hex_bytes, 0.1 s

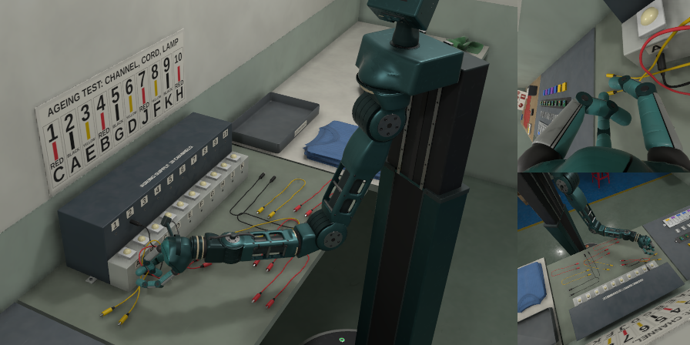R -274 1119 1272, -84 53 -10, 51 84 18, 27, tips 0 30 106, 16 9 153, -16 9 153. Base. Camera 2009, 1 53 84, 100 -3 0

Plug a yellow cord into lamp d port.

7DD7FE8258067967B4D07800800800800800800800800800800800800
